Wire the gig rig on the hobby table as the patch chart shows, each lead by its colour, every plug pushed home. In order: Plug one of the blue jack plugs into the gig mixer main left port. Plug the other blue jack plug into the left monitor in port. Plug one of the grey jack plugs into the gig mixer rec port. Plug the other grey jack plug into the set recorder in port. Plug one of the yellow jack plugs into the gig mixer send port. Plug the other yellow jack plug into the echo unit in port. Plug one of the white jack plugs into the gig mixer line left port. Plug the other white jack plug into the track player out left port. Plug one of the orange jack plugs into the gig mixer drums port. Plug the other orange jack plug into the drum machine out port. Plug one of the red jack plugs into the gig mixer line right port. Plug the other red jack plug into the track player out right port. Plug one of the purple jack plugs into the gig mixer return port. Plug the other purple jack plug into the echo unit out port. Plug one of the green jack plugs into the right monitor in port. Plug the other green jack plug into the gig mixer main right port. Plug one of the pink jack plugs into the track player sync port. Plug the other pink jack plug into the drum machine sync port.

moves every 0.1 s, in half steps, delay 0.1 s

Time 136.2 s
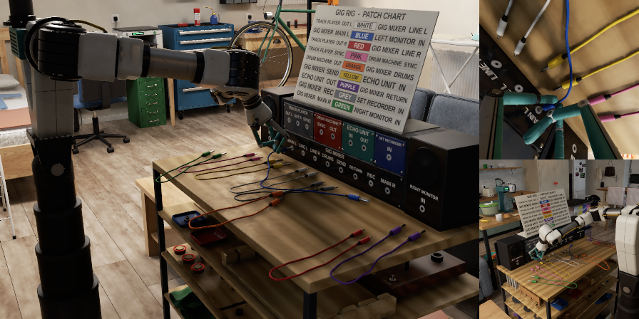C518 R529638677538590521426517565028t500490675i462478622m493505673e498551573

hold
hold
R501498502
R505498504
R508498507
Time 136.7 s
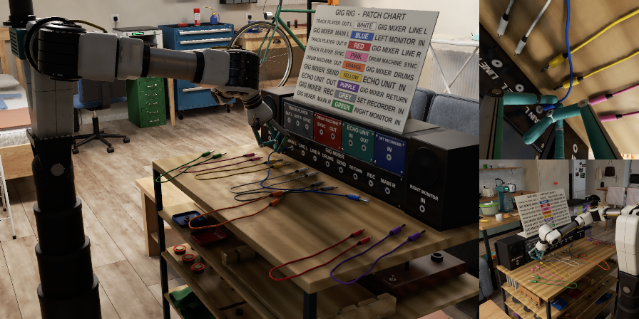C518 R530638677538590521426517565028t500490675i462478622m493505673e498551573

R511496508
R513496509
R516496510
R516498510t500501500
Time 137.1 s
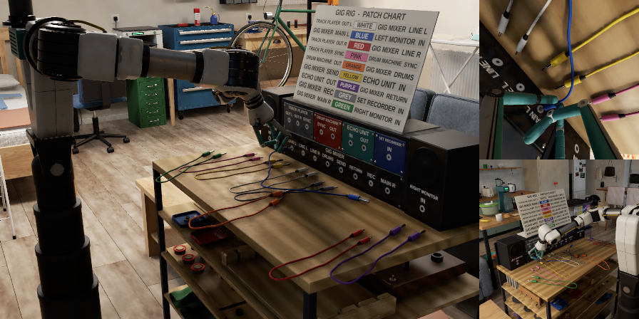C518 R531638678539590521426517565028t500491674i462478622m494506673e497551574

R515496508
R518496509m499497501e497492508
R519496511m498496501
R522496511
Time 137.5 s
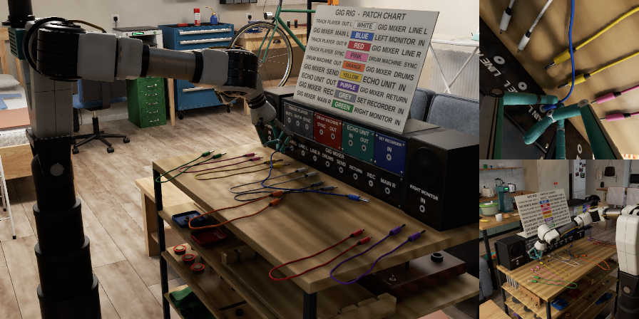C518 R533638679538590521426517565028t500491674i462478622m495507672e497551575

R522496513
R520498512
R513496509
hold
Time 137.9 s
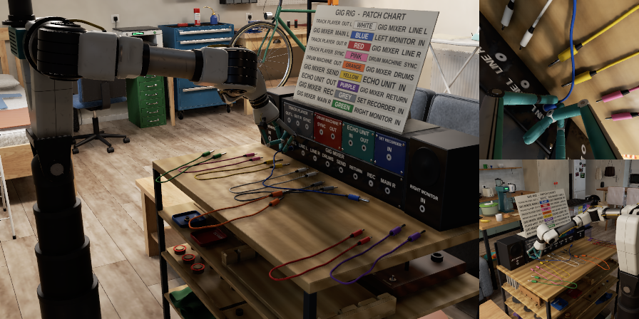C518 R535638680539590521426517565028t500491674i462478622m495506672e497551576

hold
R505496506
R500496504
R496496502
R493496499
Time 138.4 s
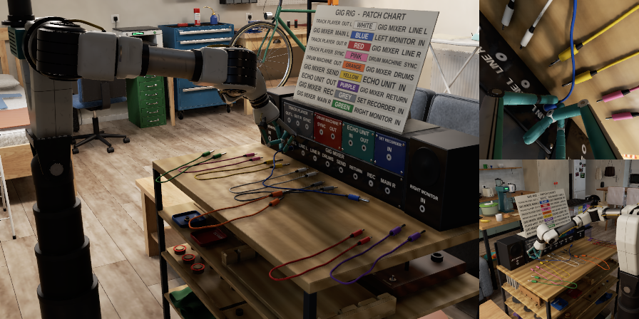C518 R535638680539590521426517565028t500491674i462478622m495506673e497551576

hold
hold
hold
R496498502m500497500
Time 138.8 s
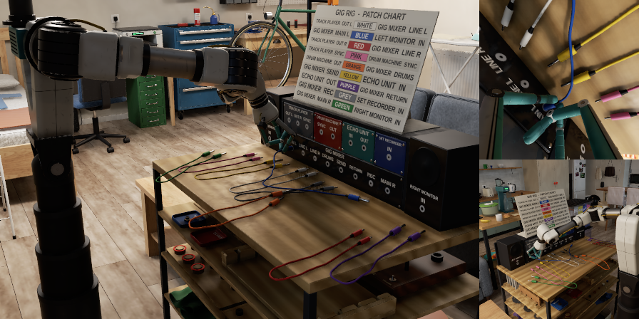C518 R534638680539590521426517565028t500490675i462478622m494505673e497551576

hold
Rm500497499
Rt500501500m500498500
Rt500501500m500501500
R496496500t500499500i501500501m499501500
Rt500498500i502501501m498501500
R493494499t500497499m497501499
R491490496499500503500i504503504
R483482493t500497496i519511524m496502497
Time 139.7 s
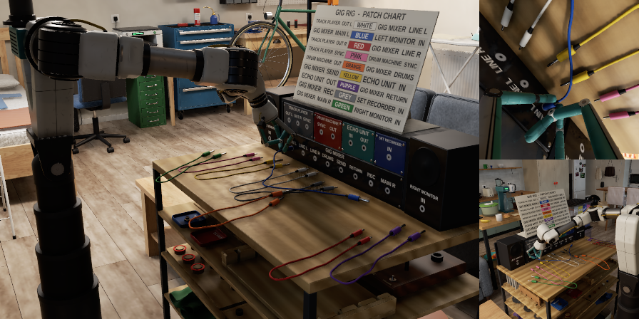C518 R534637680538590521426517565031t500487674i465479624m491507673e497550575

R473472487497500504500t500496495i532519533m494502496
R460464475t500498495i536521532m496501496
R450460463498504501500t500500497i528516520m499500498
R445464441500512500500i517509510m501499499
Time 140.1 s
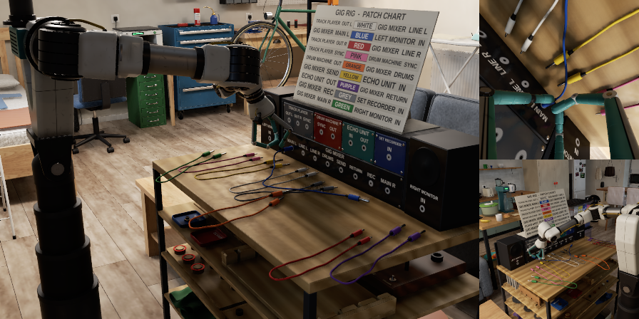C518 R528633676537591520426516565010t500484669i503502662m487508668e499548572

R447474419500524496500t500501499i509505505
R454486398503532492500e516496429
R461494383503540489500
R478498377503544489500i501501501
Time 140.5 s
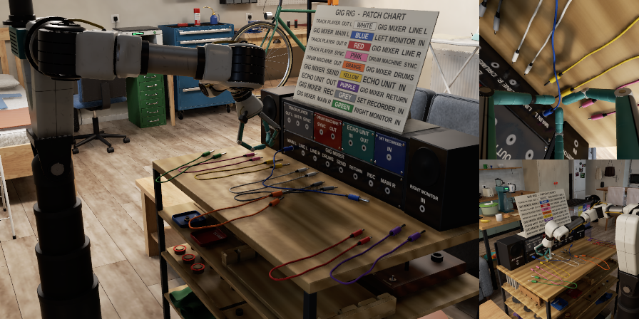C518 R522629661543589515437518576016t500485668i511506667m487507668e501547560

R499500375503544489500
R523500378503546487500
R544500379504546487500
R557502379504546487500e498508422
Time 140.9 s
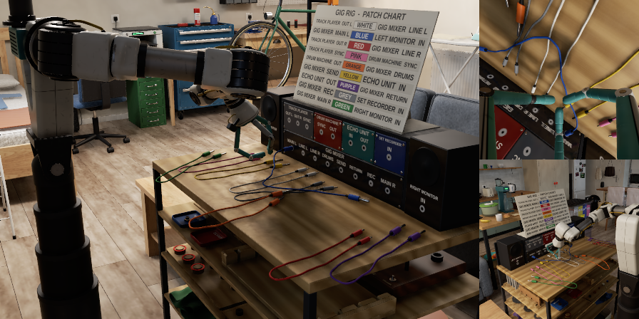C518 R525629640551586506459519589016t500485668i512507668m487507668e502549548

R563500378504546487500e497502423
R565500377503546487500e495500428
R563500378503546487500e492504428
R568500382504546487500e491506433
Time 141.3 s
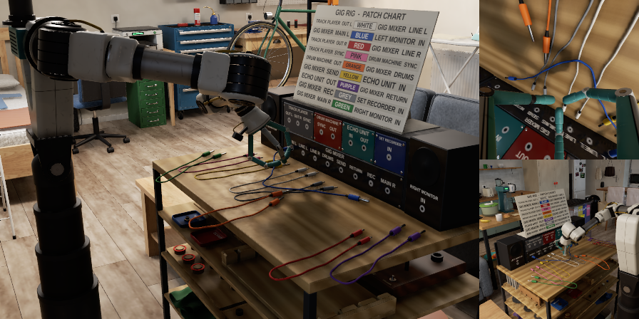C518 R537630617558581492488518598016t500485668i512507668m487507668e502549535

R573500388503548485500e491506442
R586500404503548485500e493506463
R601502426503546485500e496506488
R617502447504546487500
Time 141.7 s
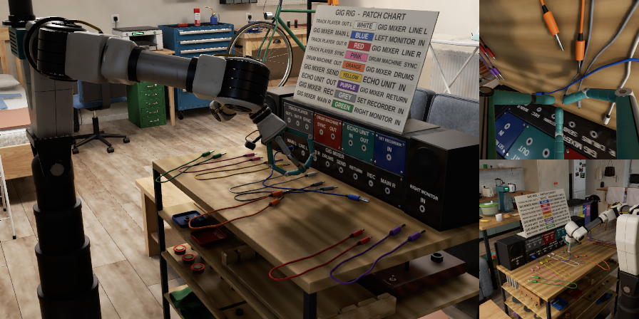C518 R550630602560578480512516598016t500485668i512507668m487507668e500550528

R625502463504544487500
R612502474503538489500
R589500481502530490500
R556500487503520492500
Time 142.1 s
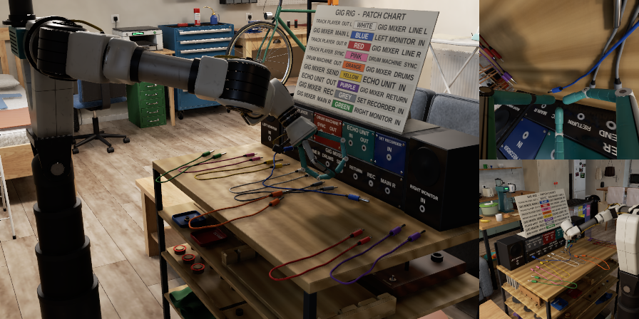C518 R570631595558574467536512592016t500485668i512507668m487507668e501552534

R529498494
R510496497501504497500
R502496499
hold
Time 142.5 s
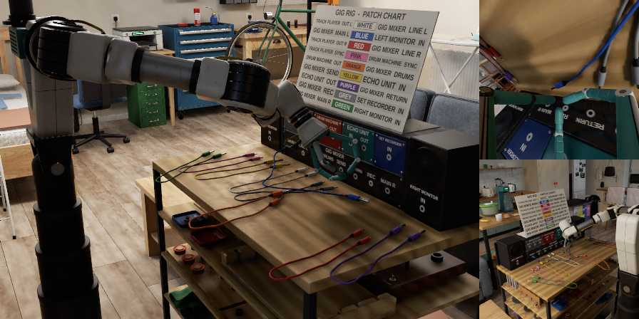C518 R573631595558574466539511591016t500485668i512507668m487507668e501553536

hold
Ri494496504
hold
Ri488493492
Ri487493492
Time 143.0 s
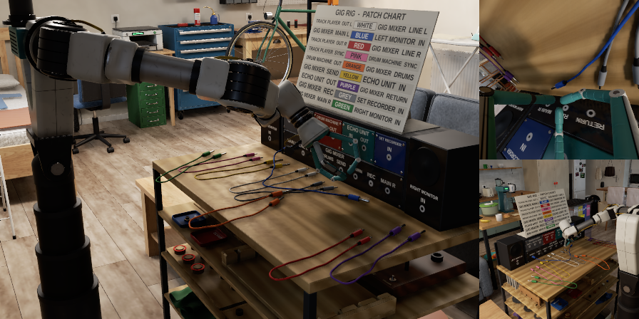C518 R573631595558574466539511591008t500485668i502501665m487507668e501553536

Ri488493491
Ri489494490
Ri489494490
Ri490494489
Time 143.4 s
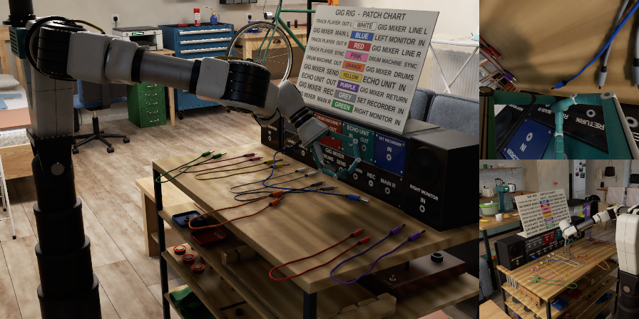C518 R573631595558574466539511591015t500485668i489494655m487507668e501553536

Ri491495489
Ri491495489
Ri492495488
Ri493496489
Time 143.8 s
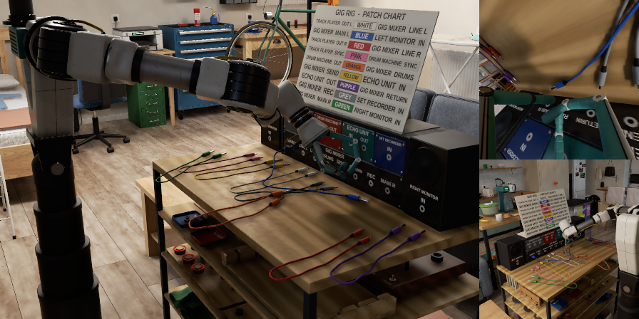C518 R573631595558574466539511591025t500485668i476486639m487507668e501553536

Ri493496491
Ri493496493
R498506501i497498497
R497524499i497498497
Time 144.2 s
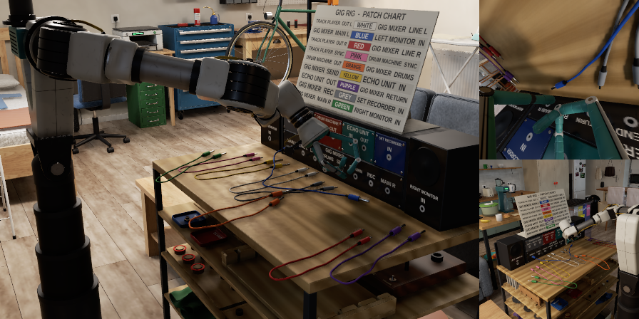C518 R573631595558574466539511591030t500485668i469482631m487507668e501553536

R498544496i497498497
R498558496e497524511
R501560497i497499497
R502550499i497499497
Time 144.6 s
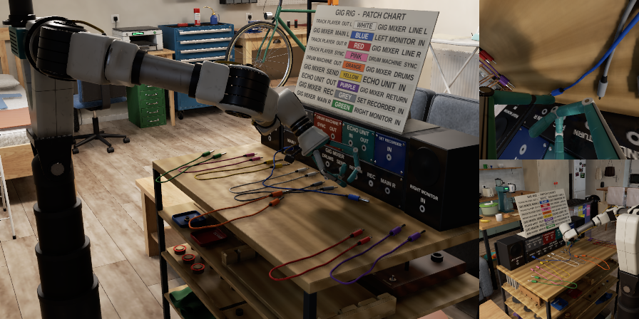C518 R573639594558574466539511591033t500485668i466480628m487507668e501556537

R504536498i497499497
R503522496i498498497
R501512497i498498497
hold
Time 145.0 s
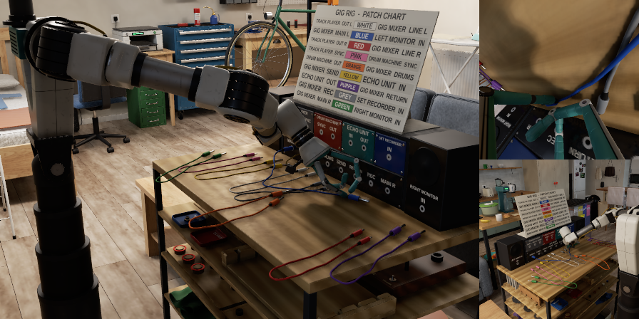C518 R574645594558574466539511591035t500485668i463479624m487507668e500559538

hold
R498498501
Ri500500499
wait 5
Rt500502502m503498502
hold
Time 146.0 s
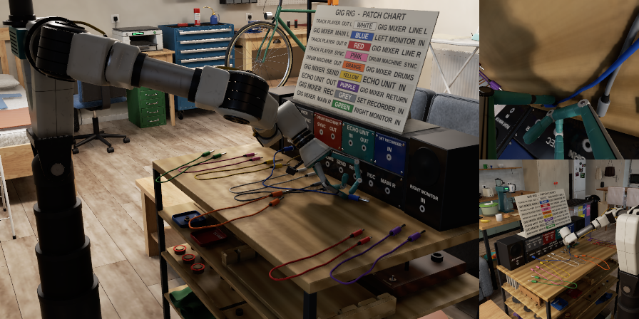C518 R574645594558574466539511591035t500486668i462478622m488507668e500559539

Rt500502502
Rt500502502m503498502
Rt500502502
Rt500502502
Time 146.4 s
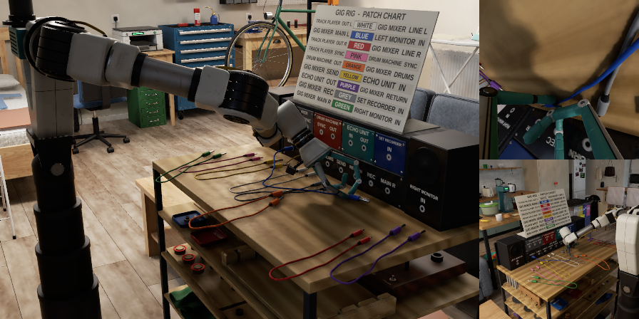C518 R574645594558574466539511591033t500487671i462478622m490506672e500559539

Rt500502502
Rt500502502m502498499
Rt500502502
Rt500502502
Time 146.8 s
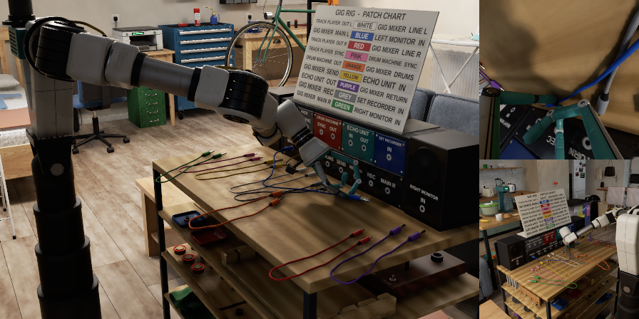C518 R574644594558574466539511591032t500488673i462478622m491507673e500559539

hold
Rt500502501
hold
hold
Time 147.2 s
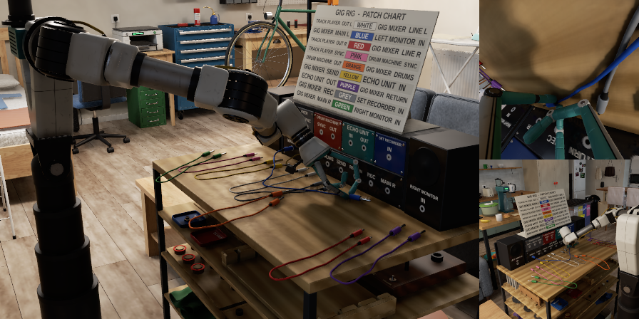C518 R574644594558574466539511591032t500488674i462478622m491507673e500559539

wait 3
Rt500501500m501498499
Rt500499500m501500500
R499502498i501500500m499501500
Rt500498500i502501501m498501500
R497498499t500497501m497502500
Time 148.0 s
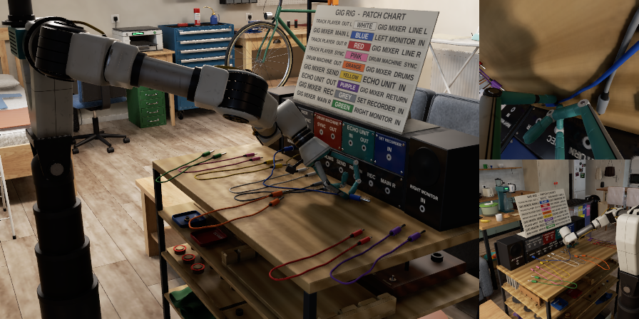C518 R574644594558574466539511591032t500488673i463478622m491507673e500559538

R497492499t500496500i504503505m497501499
R497480499t500494497i522513526m495502497
R497464499t500495495i528516531m496501496
R496444502500498500500t500500496i530517528m499499497
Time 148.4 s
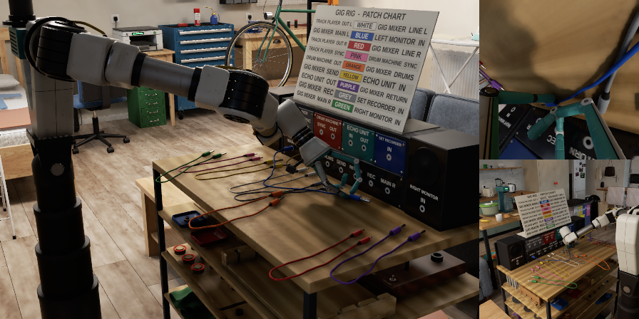C518 R574643594558574466539511591028t500483671i476486639m486509671e500558538

R493432504500496500500t500502498i526515519m502498498
R491434505500494500500t500503499i519511513
R491446505500492500500i512507507e504472482
R492466502i506504503
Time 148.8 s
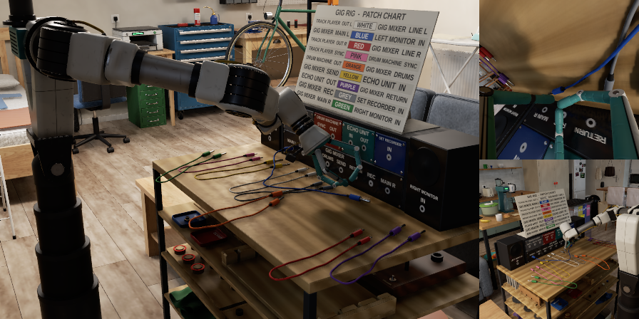C518 R574633594559574468537511592014t500485668i508504666m487508668e501553534

Ri503502501
hold
Rm500500499
hold
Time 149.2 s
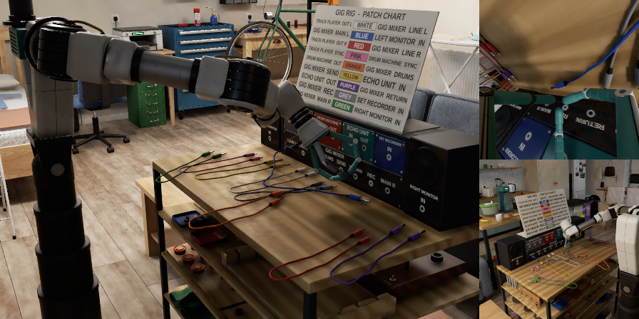C518 R573631594560574469535511593016t500485668i512507667m487507667e501552534

hold
Ri494496503
Ri489493493
Ri488493491
Ri488494491
Ri489494490
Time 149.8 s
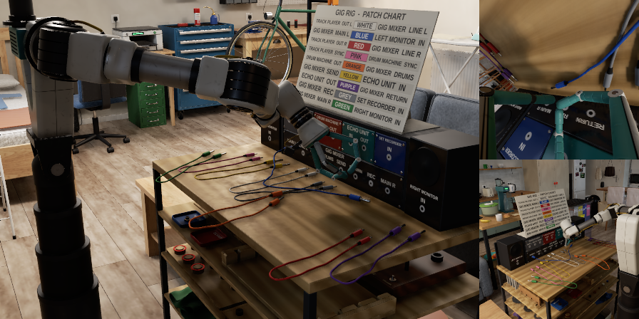C518 R573631594560574469535511593008t500485668i499499660m487507667e501552534

Ri490494490
Ri490494489
Ri491495489
Ri492495490
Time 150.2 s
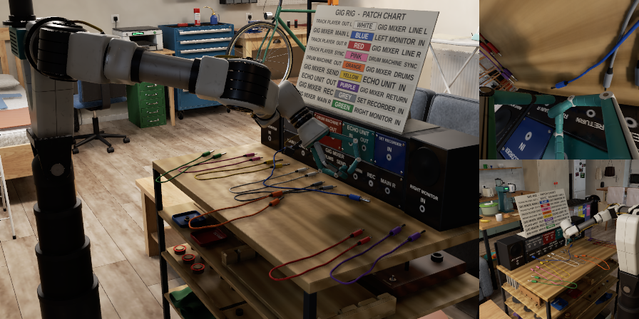C518 R573631594560574469535511593018t500485668i486491646m487507667e501552534

Ri492496491
Ri493496493
Ri493496494
Ri493496494
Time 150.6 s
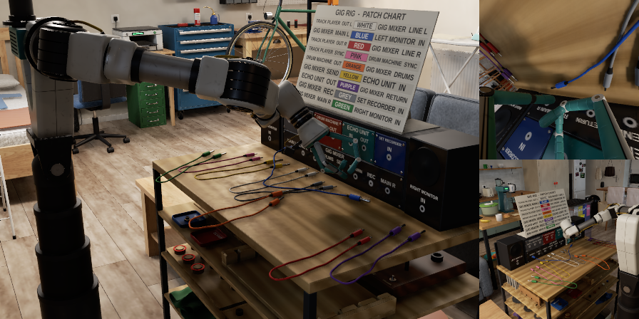C518 R573631594560574469535511593026t500485668i476486636m487507667e501552534

Ri493496494
R498506501499502498500i497498498
R498524501499506498500i497498497
R500544500500510500500i497498497
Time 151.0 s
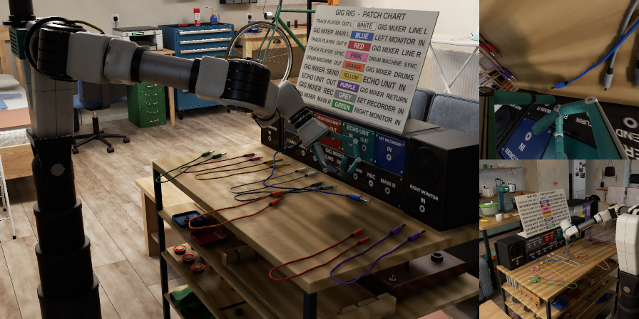C518 R573632594560574468536511593030t500485668i470483631m487508667e501552534

R501560502500512500500
R503560501i497499497
R503552501i497499497
R504536498i497499497
